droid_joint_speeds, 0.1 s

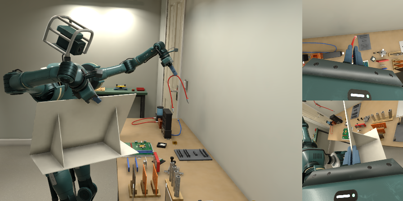R joints 130 70 -119 66 -29 97 -38, 460 -404 467, 12 79 -61, 70 -50 -51, 3. L joints 108 65 -76 83 -101 90 24, 551 452 483, 56 9 -82, 15 -99 0, 6. Torso joints 490. Base. Camera 1049 -1424 740, -32 92 -23, 94 34 5

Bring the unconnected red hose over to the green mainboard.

[0.02, 0.01, 0.00, 0.03, -0.01, -0.01, 0.02, 1.00, 0.00, 0.02, 0.00, 0.00, 0.01, -0.01, -0.01, 0.95, 0.000, -0.218, 0.145, 0.31]
